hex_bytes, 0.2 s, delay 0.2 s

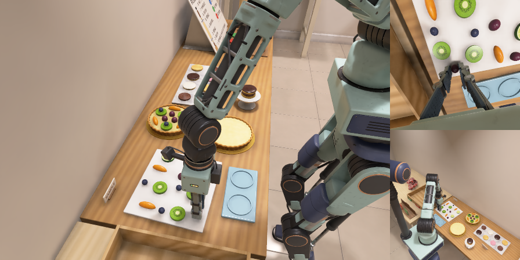R 13 646 438, 1 100 1, 22 -1 98, 21. Base. Camera 678, 0 65 76, 100 -1 0

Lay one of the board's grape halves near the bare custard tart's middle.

7E38AE6D080180478EDAE800800800
